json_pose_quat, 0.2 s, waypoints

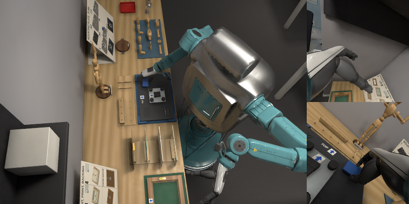R 197 -419 52, 16 -5 -99, 84 -52 16, 20, tips 16 22 124, 15 70 125, 7 45 63. L 510 310 608, 79 -37 -49, -37 -92 11, 96, tips 15 12 123, 21 -106 124, 4 -106 125. Base. Camera 729 329 1591, -28 -34 -90, -81 59 3
{"right": {"position": [0.197, -0.419, 0.052], "rotation": [0.062, 0.870, 0.486, 0.055], "gripper": 0.020, "thumb": [0.016, 0.022, 0.124], "index": [0.015, 0.070, 0.125], "middle": [0.007, 0.045, 0.063]}, "left": {"position": [0.510, 0.310, 0.608], "rotation": [0.141, 0.853, -0.135, 0.484], "gripper": 0.096, "thumb": [0.015, 0.012, 0.123], "index": [0.021, -0.106, 0.124], "middle": [0.004, -0.106, 0.125]}, "base": [0.000, 0.000, 0.000]}

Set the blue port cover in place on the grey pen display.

{"right": {"position": [0.198, -0.418, 0.047], "rotation": [0.062, 0.870, 0.486, 0.056], "gripper": 0.004, "thumb": [0.019, 0.049, 0.116], "index": [0.019, 0.043, 0.117]}, "left": {"rotation": [0.141, 0.854, -0.135, 0.483]}}
